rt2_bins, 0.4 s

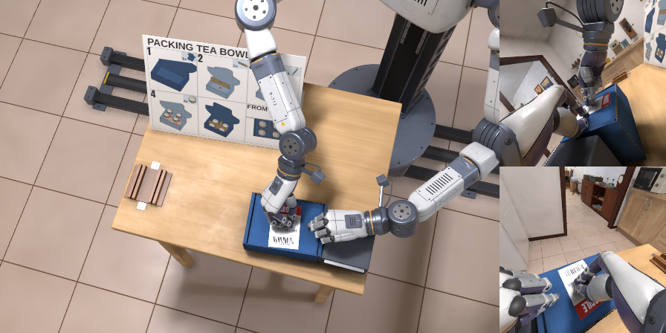R 676 111 92, 13 48 -87, 97 -24 1, 0, tips 14 40 124, 24 48 125, 6 51 124, -10 41 61, -21 40 55. L 643 165 89, 48 -47 -74, -53 52 -67, 0, tips 15 -41 122, 19 -51 125, 6 -44 66, -10 -42 59, -22 -41 54. Base. Camera 943 316 1478, -21 -26 -94, -66 75 -5

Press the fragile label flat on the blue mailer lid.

0 128 128 128 128 128 128 254 128 128 128 128 128 128 128 128 128 128 128 128 128 128 128 128 128 127 128 128 128 255 128 126 126 128 130 127 128 128 125 128 127 126 127 127 126 128 128 128
